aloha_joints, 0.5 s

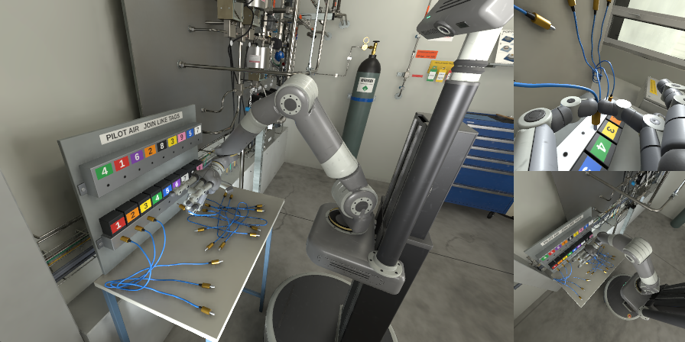R joints -28 32 -33 112 -66 -100 56, 560 256 869, 0 90 -44, -25 43 87, 0, tips 0 -14 158, 30 96 175, 0 6 160, -30 102 174. Torso joints 562. Camera 97 750 1353, 36 -82 -45, -90 -43 6
[-0.486, 0.564, -0.569, 1.956, -1.149, -1.739, 0.982, 0.00, 0.000, -0.014, 0.158, 0.030, 0.096, 0.175, 0.000, 0.006, 0.160, -0.030, 0.102, 0.174, 0.562]

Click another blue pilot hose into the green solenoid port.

[-0.399, 0.649, -0.423, 1.986, -0.888, -1.735, 1.060, 0.00, 0.000, -0.006, 0.153, 0.030, 0.096, 0.176, 0.000, -0.007, 0.152, -0.030, 0.108, 0.170, 0.562]
